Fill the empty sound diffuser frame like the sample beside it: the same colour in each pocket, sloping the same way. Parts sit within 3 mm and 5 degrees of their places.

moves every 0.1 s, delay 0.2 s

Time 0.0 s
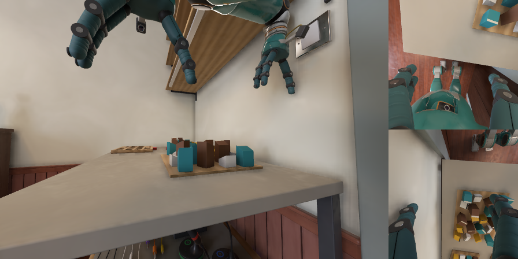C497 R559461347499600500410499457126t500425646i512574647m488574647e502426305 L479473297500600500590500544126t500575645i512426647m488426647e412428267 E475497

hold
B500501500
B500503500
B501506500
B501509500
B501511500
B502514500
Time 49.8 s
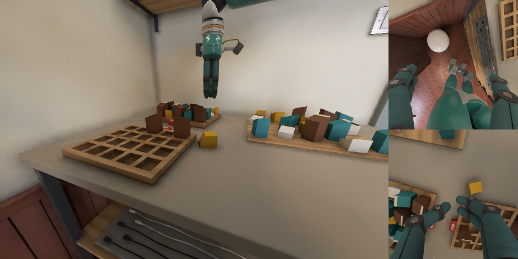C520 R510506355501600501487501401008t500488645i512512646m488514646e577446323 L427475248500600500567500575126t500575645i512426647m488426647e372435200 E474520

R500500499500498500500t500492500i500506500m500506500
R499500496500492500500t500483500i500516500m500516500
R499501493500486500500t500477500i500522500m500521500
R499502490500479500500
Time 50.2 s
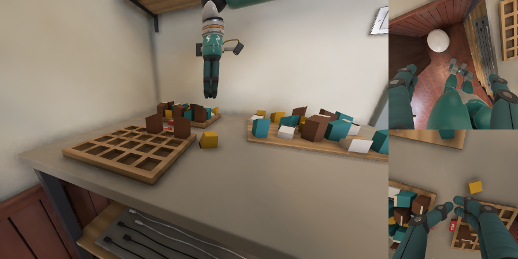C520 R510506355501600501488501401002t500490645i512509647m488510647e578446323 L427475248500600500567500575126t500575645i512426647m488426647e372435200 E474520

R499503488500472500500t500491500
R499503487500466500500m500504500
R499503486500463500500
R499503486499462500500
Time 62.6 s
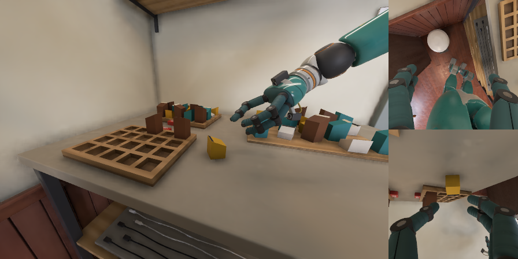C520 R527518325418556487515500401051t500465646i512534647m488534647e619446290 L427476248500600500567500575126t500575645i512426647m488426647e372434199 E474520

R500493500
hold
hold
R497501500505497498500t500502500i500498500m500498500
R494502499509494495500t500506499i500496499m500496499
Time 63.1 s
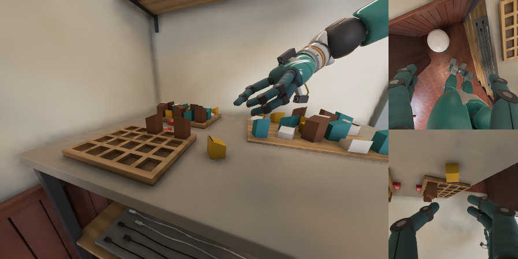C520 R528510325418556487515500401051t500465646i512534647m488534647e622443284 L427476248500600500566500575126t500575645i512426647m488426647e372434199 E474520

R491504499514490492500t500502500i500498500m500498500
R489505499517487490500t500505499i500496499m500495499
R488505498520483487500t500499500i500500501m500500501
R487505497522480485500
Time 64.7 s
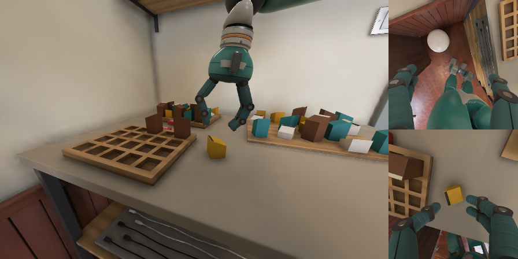C520 R512521323490599498599510499046t500468645i512531647m488531646e592449317 L427475248500600500567500575126t500575645i512426647m488426647e372434199 E474520

R499505499501496497500
hold
R501500500500500500500
hold
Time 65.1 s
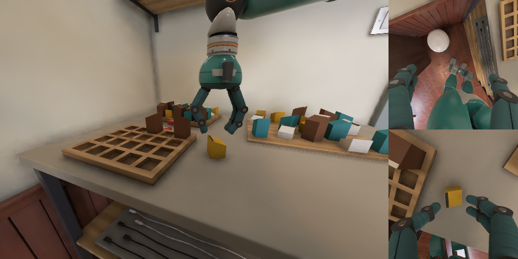C520 R511524323500600500599500515046t500468645i512531647m488531646e584449321 L427475248500600500567500575126t500575645i512426647m488426647e372435200 E474520

R500500500
R500502500
R500510500
R501518501
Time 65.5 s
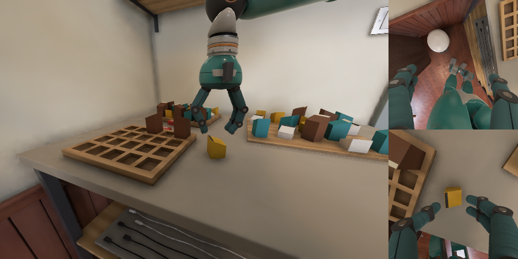C520 R511524323500600500599500515046t500468645i512531647m488531646e584449321 L427475248500600500567500575126t500575645i512426647m488426647e372435200 E474520

R501521501
R500519500
R500514500
R500509500
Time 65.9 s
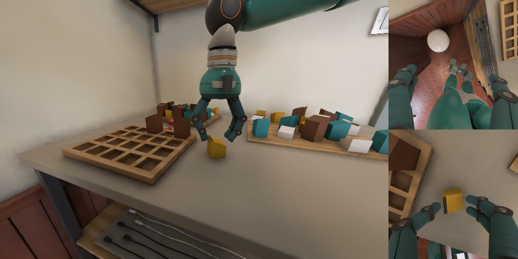C520 R512530323500600500599500515046t500468645i512531647m488531646e584452322 L427475248500600500567500575126t500575645i512426647m488426647e372435200 E474520

R500505500
hold
hold
hold
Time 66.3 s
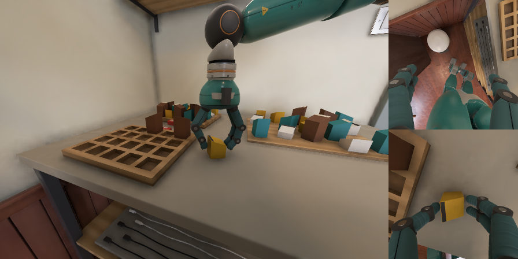C520 R511534323500600500599500515046t500468645i512531647m488531646e583454322 L427475248500600500567500575126t500575645i512426647m488426647e372435200 E474520

Rt500504500i500494499m500496500
hold
Rt500504500i500494499m500496500
Rt500504500i500495500m500496500
Rt500504500i500496500m500496500
Rt500499500i500501500m500496500
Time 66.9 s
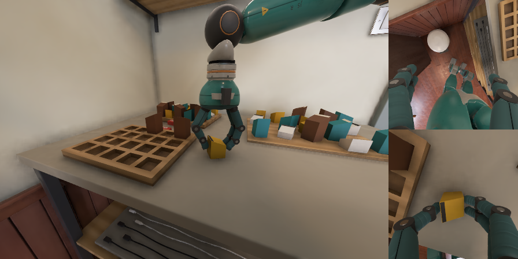C520 R511534323500600500599500515038t500472645i512526646m488528646e583454322 L427475248500600500567500575126t500575645i512426647m488426647e372435200 E474520

Rt500500501i500499500m500501500
Rt500504499i500496499m500498499
Rt500509498i500493499m500496499
Rt500511497i500492498m500493498
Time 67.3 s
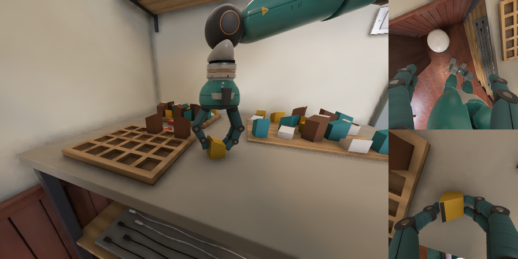C520 R511534323500600500599500515037t500472646i512526647m488526647e583454322 L427475248500600500567500575126t500575645i512426647m488426647e372435200 E474520

R500494500
R500484500i500492498m500492499
R500471500
R500459500
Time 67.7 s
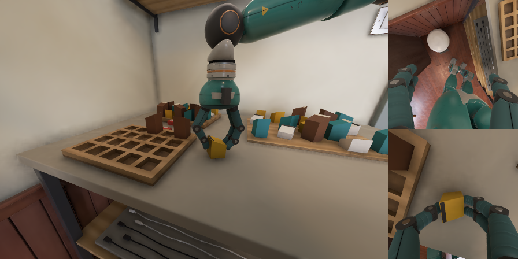C520 R511533323500600500599500515034t500474645i512525647m488525646e583454322 L427475248500600500567500575126t500575645i512426647m488426647e372435200 E474520

R491454503499503500500m500493498e496481498
R475455508499507500500e479481504 Le501498499
R459464514500512500500
R447479518500516499500
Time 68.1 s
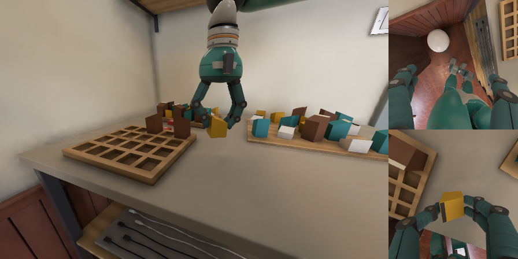C520 R510518324500600500599500513034t500474645i512524647m488525647e584448321 L427476248500600500566500575126t500575645i512426647m488426647e372435200 E474520

R440487521500518500500
R438494521500518500500
R438499521501518500500
R439505520501518500500
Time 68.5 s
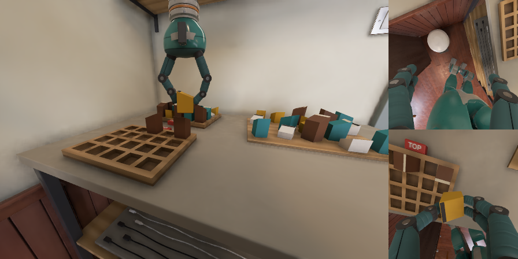C520 R489507331500600499600499492034t500474645i512524647m488525646e564444325 L427475248500600500566500575126t500575645i512426647m488426647e372434200 E474520

R448514517501515501500
R465527512501510501500e463512496
R482533508501505501500e481513498
R494529504e493514501
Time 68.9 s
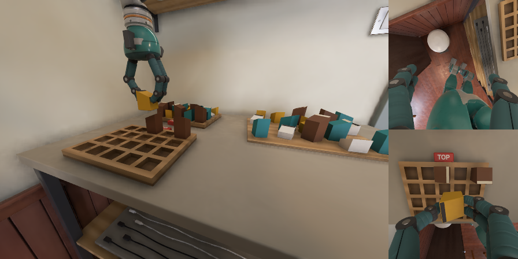C520 R464508339501600499595499467034t500474645i512524647m488525646e538448326 L427475248500600500566500575126t500575645i512426647m488426647e372434200 E474520

R500522501
R501515500
R500507500
hold
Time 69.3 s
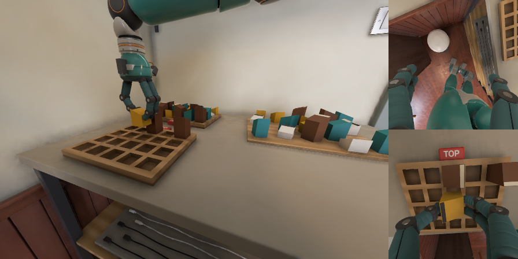C520 R459520341500600499593500463034t500474645i512524647m488525646e532453325 L427475248500600500567500575126t500575645i512426647m488426647e372434200 E474520

hold
hold
R501508499500501500500
R502514498500502500500
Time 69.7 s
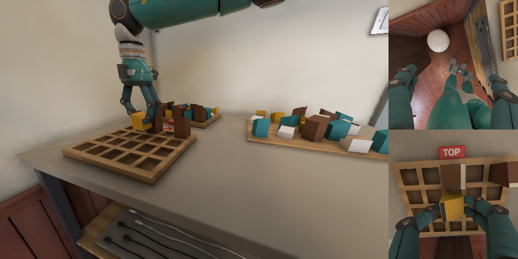C520 R459522341500600500593500463034t500474645i512524647m488525646e532454326 L427475248500600500567500575126t500575645i512426647m488426647e372434200 E474520

R502515498
R500510499500501500500
R500508500
R500506500
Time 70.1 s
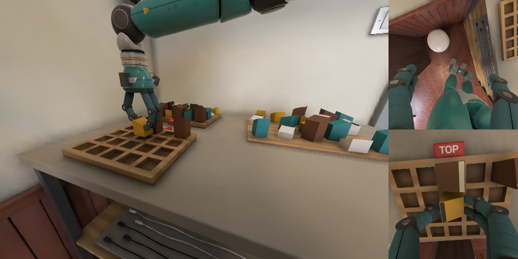C520 R460527340500600500592500462034t500474645i512524647m488525646e533456326 L427475248500600500566500575126t500575645i512426647m488426647e372434200 E474520

R500506500
R500506500
R500507500
R500507500
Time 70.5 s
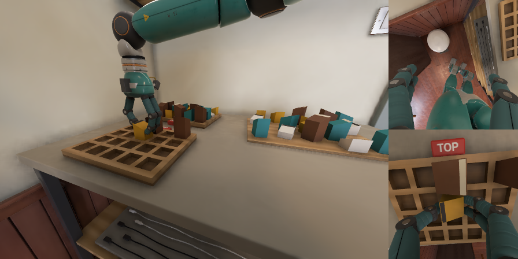C520 R460530340500600500592500461033t500474645i512524647m488525646e532458326 L427475248500600500566500575126t500575645i512426647m488426647e372434200 E474520

R500505500
hold
hold
Rt500505499i500496499m500497499
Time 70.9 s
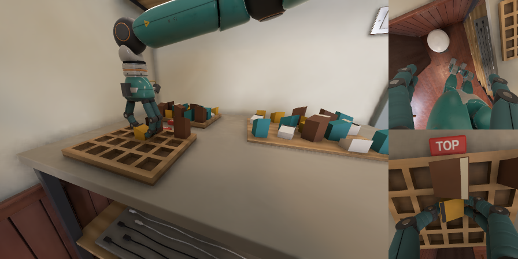C520 R460532340500600500592500461033t500474645i512524647m488525646e532459326 L427475248500600500567500575126t500575645i512426647m488426647e372434200 E474520

Rt500501500i500499500m500499500
Rt500498500i500502500m500501500
Rt500497500i500503500m500503500
Rt500497500i500504500m500504500
Rt500496500i500505500m500505500
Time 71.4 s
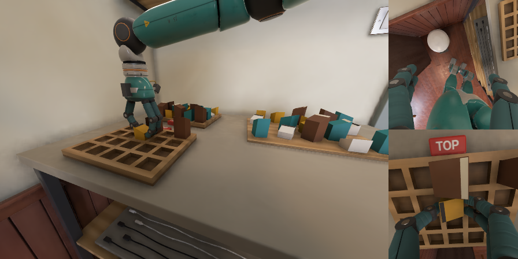C520 R460532340500600500592500461037t500472646i512525647m488526646e532459326 L427475248500600500567500575126t500575645i512426647m488426647e372434200 E474520

Rt500497500
hold
hold
hold
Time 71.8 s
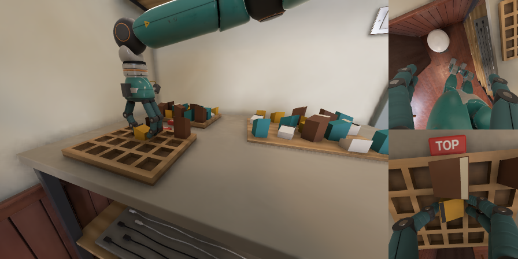C520 R460532340500600500592500461046t500468646i512531647m488531646e532459326 L427475248500600500567500575126t500575645i512426647m488426647e372434200 E474520

R500494500
R500484500
R500471500
R500460500
R512458502
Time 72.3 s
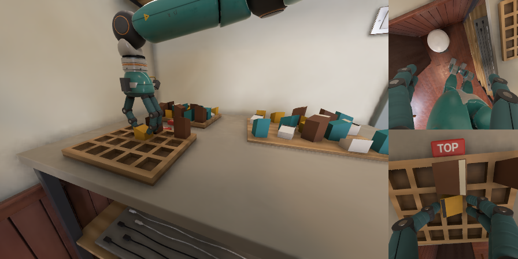C520 R460528340500600500592500461046t500468646i512531647m488531646e532458326 L427475248500600500567500575126t500575645i512426647m488426647e372434200 E474520

R533464505
R552475508
R561485510
R564493510e560490497
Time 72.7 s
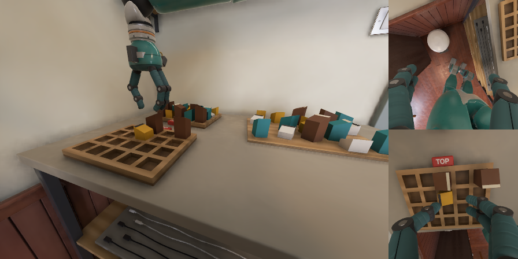C520 R469512341500600500592500461046t500468646i512531647m488531646e540449326 L427475248500600500567500575126t500575645i512426647m488426647e372434200 E474520

R563497510500501499500e558493493
R563498509e556497490
R564500509e556499485
R564498510e551497482
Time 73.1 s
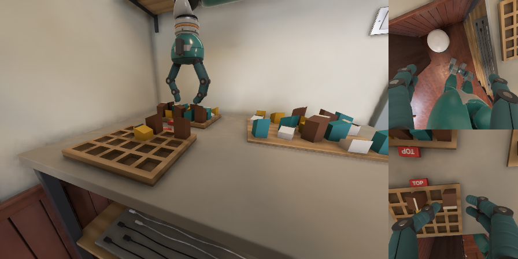C520 R496509346500600501592501460046t500468646i512531647m488531646e565445325 L427476248500600500567500575126t500575645i512426647m488426647e372434199 E474520

R564499510499501500500
R564499510
R563500510500501499500
R563498510
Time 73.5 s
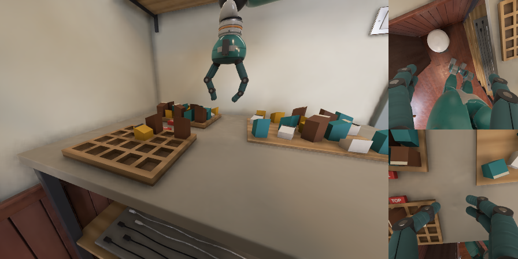C520 R523508350499600500592501460046t500468646i512531647m488531646e588444318 L427475248500600500566500575126t500575645i512426647m488426647e372434199 E474520

R564498510
R564498510
R563499510500501500500
R563499509
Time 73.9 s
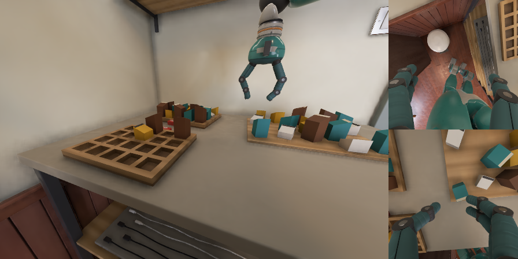C520 R551508354500600500591500459046t500468646i512531647m488531646e605444306 L427475248500600500567500575126t500575645i512426647m488426647e372434199 E474520

R564499509
R564499510500501499500
R564499510
R563501510
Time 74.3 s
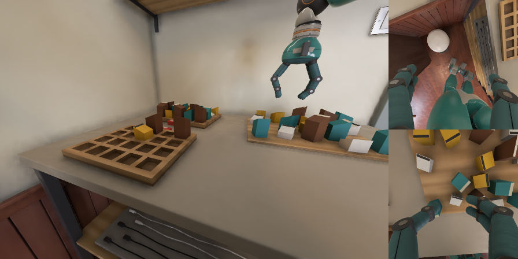C520 R578507358499600500591501458046t500468646i512531647m488531646e615444295 L427475248500600500566500575126t500575645i512426647m488426647e372434200 E474520

R564503509
R559506509
R550510508
R536514506
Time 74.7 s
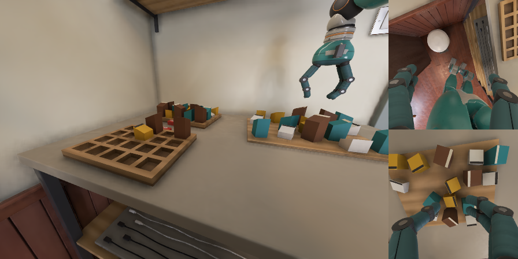C520 R605508363499600499590500457046t500468646i512531647m488531646e619443290 L427475248500600500567500575126t500575645i512426647m488426647e372434200 E474520

R521515503
R510512501501501499500
R503506500
hold
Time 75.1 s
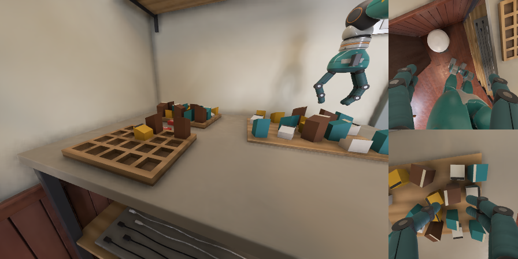C520 R618514365499600500591500458046t500468646i512531647m488531646e618444291 L427475248500600500566500575126t500575645i512426647m488426647e372434199 E474520

hold
hold
R498509502499499500500
R497519504499498500500
R498523503499498500500
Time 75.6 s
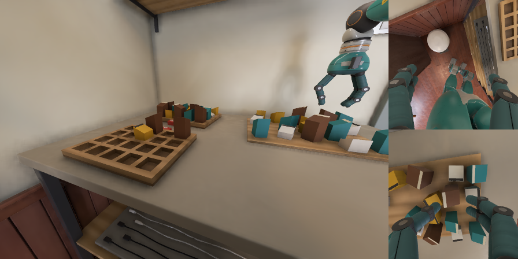C520 R619515365500600500590500457046t500468646i512531647m488531646e618445291 L427475248500600500567500575126t500575645i512426647m488426647e372434200 E474520

R499519501
R500514500
R500509500
R500505500
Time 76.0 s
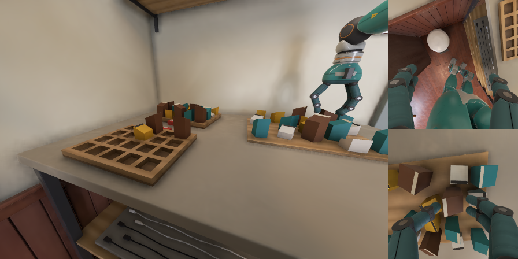C520 R618523366500600499591500459046t500468646i512531647m488531646e617447294 L427475248500600500567500575126t500575645i512426647m488426647e372434200 E474520

hold
hold
hold
Rt500505500i500495500m500495500
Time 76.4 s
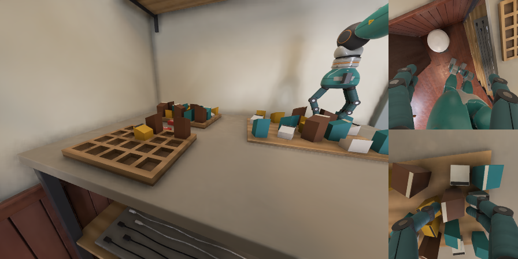C520 R618525366500600499591500459046t500468646i512531647m488531646e617447294 L427475248500600500567500575126t500575645i512426647m488426647e372434200 E474520

hold
Rt500505500i500495500m500495500
Rt500505500i500495500m500495500
Rt500505500i500495500m500495500
Rt500502500i500499500m500499500
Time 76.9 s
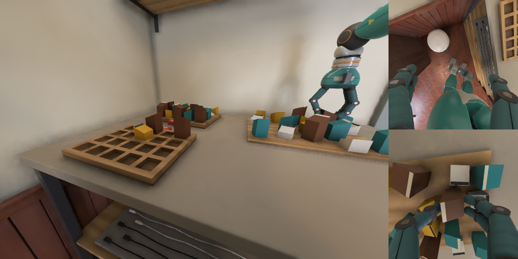C520 R618525366500600499591500459036t500473646i512526647m488526647e617447294 L427475248500600500567500575126t500575645i512426647m488426647e372434200 E474520

Rt500505498i500496499m500497499
Rt500509497i500493498m500494498
R500494500t500510497i500492498m500493498
R500484500t500511497i500491498m500492498
R500471500
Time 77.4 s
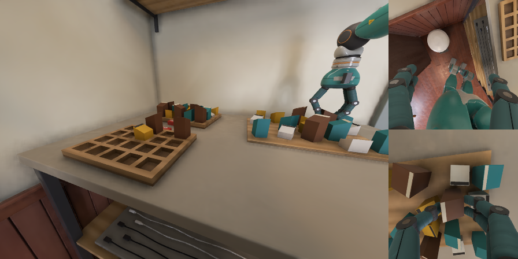C520 R618525366500600499591500459034t500474645i512525647m488525646e617447294 L427475248500600500567500575126t500575645i512426647m488426647e372434200 E474520

R499460500
R489456497t500510497
R471460492
R453471488
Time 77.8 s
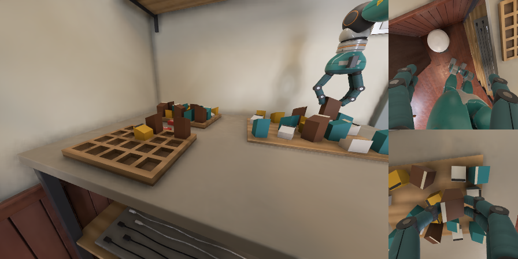C520 R617512366500600499591500459033t500475645i512525647m488525646e618445292 L427475248500600500566500575126t500575645i512426647m488426647e372434200 E474520

R443483486500499500500
R438492485
R437496484
R437498484
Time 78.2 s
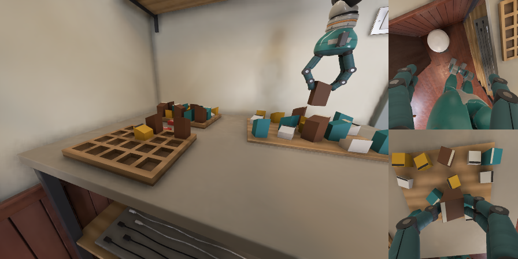C520 R597501360501600500592499460033t500475645i512525647m488525646e619442289 L427475248500600500567500575126t500575645i512426647m488426647e372434200 E474520

R436499484499499501500
R436499484
R437499484
R437498484500500501500e479501525
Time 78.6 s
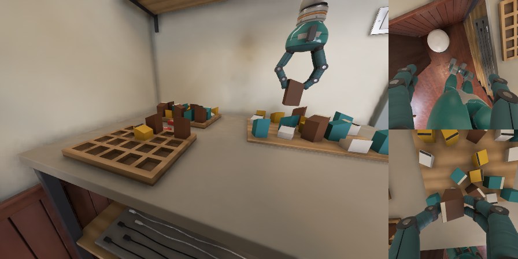C520 R570500353501600499592499461033t500475645i512525647m488525646e616443293 L427475248500600500567500575126t500575645i512426647m488426647e372434200 E474520

R437498484500499501500e475498526
R437498484e470501529
R437500484e464503531
R437499485
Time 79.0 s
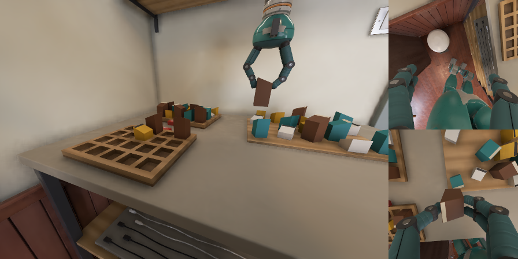C520 R543499346500600500592500462033t500475645i512525647m488525646e607444304 L427475248500600500567500575126t500575645i512426647m488426647e372434200 E474520

R437498484500499501500
R437499484
R437501484
R438504484
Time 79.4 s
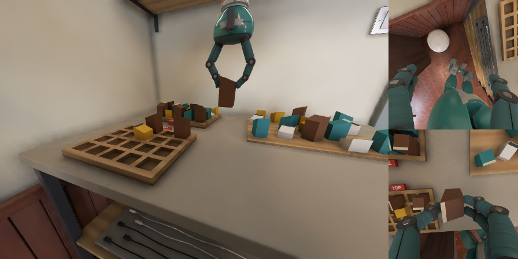C520 R516498339500600500593500462033t500475645i512525647m488525646e591445317 L427475248500600500567500575126t500575645i512426647m488426647e372434200 E474520

R438508484500499500500e444501515
R449517487
R467528492
R485534496
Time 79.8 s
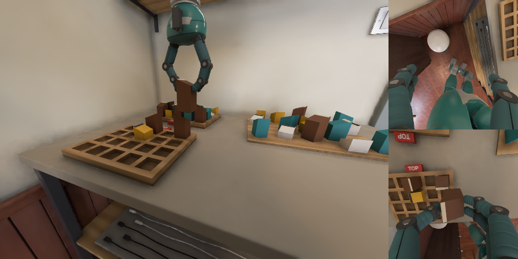C520 R490501332501600500593499463033t500475645i512525647m488525646e567446325 L427475248500600500566500575126t500575645i512426647m488426647e372434200 E474520

R496529499
R500521500
R501513500
R500507500
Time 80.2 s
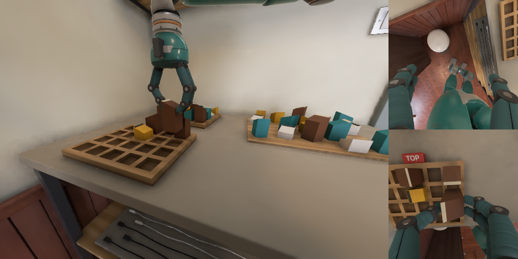C520 R484514331501600500593499463033t500475645i512525647m488525646e558452328 L427475248500600500567500575126t500575645i512426647m488426647e372434200 E474520

R500503500
hold
hold
hold
